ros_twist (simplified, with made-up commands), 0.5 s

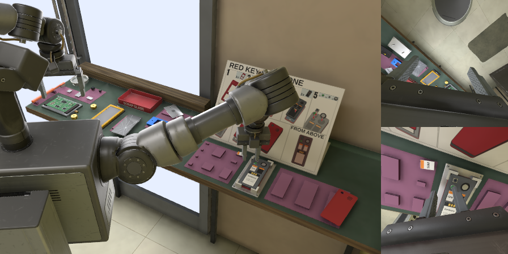R 347 -628 52, 0 0 -100, -7 -100 0, 34. L 387 -16 331, 0 0 -100, 0 100 0, 110. Base. Camera -608 -363 941, 79 -4 -61, -6 -100 -1

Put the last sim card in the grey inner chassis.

right_twist: {linear: {x: 0.065, y: 0.024, z: -0.001}, angular: {x: 0.00, y: 0.01, z: 1.32}}
right_gripper: {position: 0.034}
left_twist: {linear: {x: 0.000, y: 0.000, z: 0.000}, angular: {x: 0.00, y: 0.00, z: 0.00}}
left_gripper: {position: 0.110}
cmd_vel: {linear: {x: 0.000, y: 0.000}, angular: {z: 0.000}}
